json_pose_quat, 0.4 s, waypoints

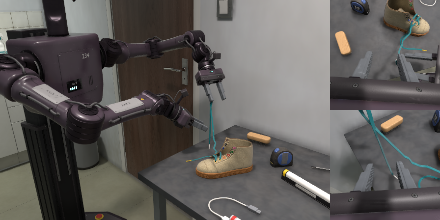R 498 273 96, 62 57 -53, 68 -74 0, 42. L 534 337 200, 50 -39 -77, -61 -79 0, 46. Base. Camera 888 -677 547, -48 81 -35, 87 50 -3
{"right": {"position": [0.498, 0.273, 0.096], "rotation": [0.176, -0.815, -0.318, -0.451], "gripper": 0.042}, "left": {"position": [0.534, 0.337, 0.200], "rotation": [0.111, 0.891, -0.301, 0.321], "gripper": 0.046}, "base": [0.000, 0.000, 0.000]}

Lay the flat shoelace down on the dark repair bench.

{"right": {"position": [0.510, 0.281, 0.088], "rotation": [0.156, -0.801, -0.353, -0.458], "gripper": 0.035}}
